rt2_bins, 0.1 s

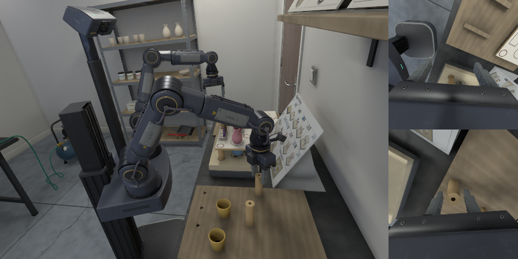R 517 -312 102, 0 0 -100, 26 -96 0, 43. L 489 255 236, -1 -10 -99, 100 -4 0, 90. Base. Camera 249 -915 644, 7 89 -45, 98 -14 -12

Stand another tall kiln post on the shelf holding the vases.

0 128 128 127 128 128 128 155 128 128 128 128 128 128 46 128 128 128
